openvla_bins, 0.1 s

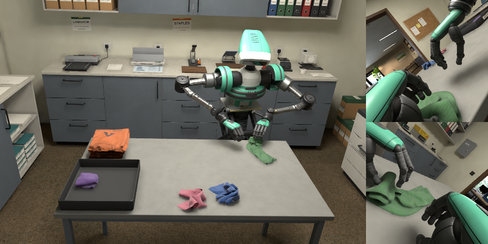R 347 106 1983, 24 95 22, 74 -3 -67, 26, tips 15 27 124, 21 67 125, 4 67 125, -13 68 121, -27 70 110. L 476 98 2032, -31 95 -7, 40 20 89, 39, tips 15 -20 124, 21 -74 125, 4 -74 125, -12 -72 122, -27 -74 110. Base. Camera 1012, 3 -90 -44

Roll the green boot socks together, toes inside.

128 128 128 128 128 128 68 128 128 128 128 128 128 128 128 128 128 128 128 128 128 128 128 128 128 124 127 130 83 128 125 128 128 129 128 128 127 128 128 130 128 128 131 128 128 128 128
